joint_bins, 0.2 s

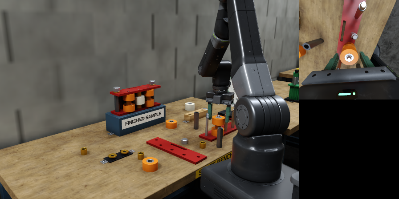R joints 18 36 103 0 41 42, 429 -190 89, 0 0 -100, -86 -51 0, 67. Torso joints 510. Base. Camera -455 660 504, 84 -47 -26, -49 -87 -1

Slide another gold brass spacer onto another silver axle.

127 121 127 128 137 129 100 128 128 128 128
